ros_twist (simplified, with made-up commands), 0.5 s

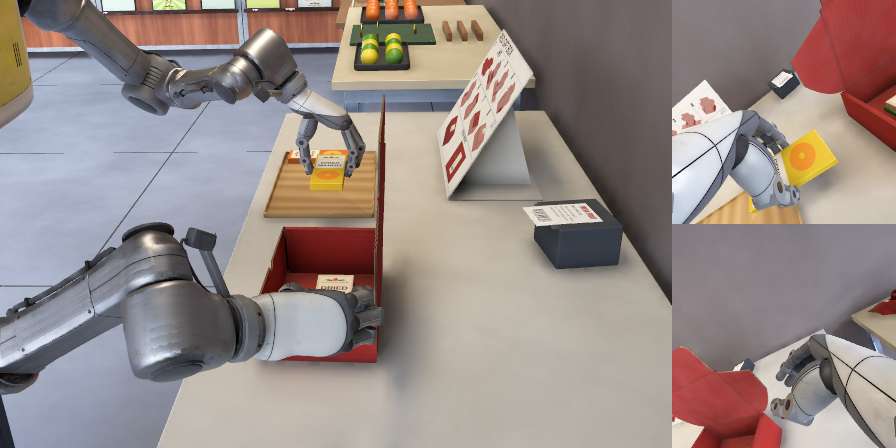R 607 -266 181, 19 91 -38, 98 -21 -1, 26, tips 15 30 134, 25 71 135, 6 72 135, -11 73 131. L 564 284 129, 0 1 -100, -100 1 0, 54, tips 13 -16 134, 25 -85 136, 7 -86 135, -11 -86 131. Base. Camera 653 -1010 627, -6 90 -43, 100 5 -3

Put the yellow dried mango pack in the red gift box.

right_twist: {linear: {x: 0.000, y: -0.001, z: 0.000}, angular: {x: 0.00, y: 0.00, z: 0.00}}
right_gripper: {position: 0.026}
right_thumb: {thumb_x: 0.000, thumb_y: 0.000, thumb_z: 0.000}
right_index: {index_x: 0.000, index_y: 0.000, index_z: 0.000}
right_middle: {middle_x: 0.000, middle_y: 0.000, middle_z: 0.000}
right_ring: {ring_x: 0.000, ring_y: 0.000, ring_z: 0.000}
left_twist: {linear: {x: 0.006, y: -0.228, z: 0.001}, angular: {x: -0.01, y: 0.01, z: -0.02}}
left_gripper: {position: 0.039}
left_thumb: {thumb_x: 0.000, thumb_y: 0.000, thumb_z: 0.000}
left_index: {index_x: 0.000, index_y: 0.000, index_z: 0.000}
left_middle: {middle_x: 0.000, middle_y: 0.000, middle_z: 0.000}
left_ring: {ring_x: 0.000, ring_y: 0.000, ring_z: 0.000}
cmd_vel: {linear: {x: 0.000, y: 0.000}, angular: {z: 0.000}}
